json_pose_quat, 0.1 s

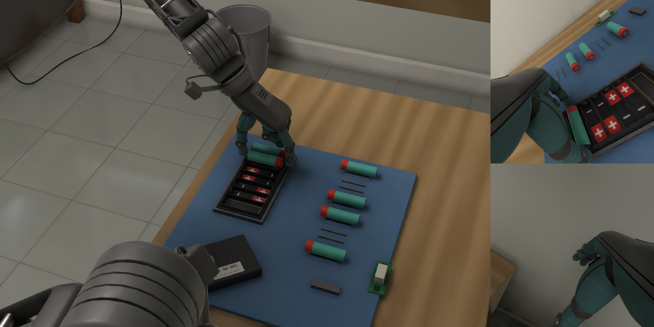R 535 -382 309, 0 0 -100, 100 0 0, 96, tips 15 -12 123, 21 106 124, 4 106 125, -13 107 122. L 271 289 38, 1 1 -100, -100 0 -1, 49, tips 15 -3 124, 15 -90 126, 6 -45 63, -10 -43 56. Camera 578 -591 830, -28 70 -66, 93 36 -1
{"right": {"position": [0.535, -0.382, 0.309], "rotation": [0.000, -0.707, -0.707, 0.000], "gripper": 0.096, "thumb": [0.015, -0.012, 0.123], "index": [0.021, 0.106, 0.124], "middle": [0.004, 0.106, 0.125], "ring": [-0.013, 0.107, 0.122]}, "left": {"position": [0.271, 0.289, 0.038], "rotation": [0.005, -0.707, 0.707, -0.001], "gripper": 0.049, "thumb": [0.015, -0.003, 0.124], "index": [0.015, -0.090, 0.126], "middle": [0.006, -0.045, 0.063], "ring": [-0.010, -0.043, 0.056]}}

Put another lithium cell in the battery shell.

{"left": {"gripper": 0.053, "thumb": [0.015, 0.000, 0.124], "index": [0.015, -0.093, 0.125], "middle": [0.006, -0.044, 0.072], "ring": [-0.010, -0.043, 0.060]}}
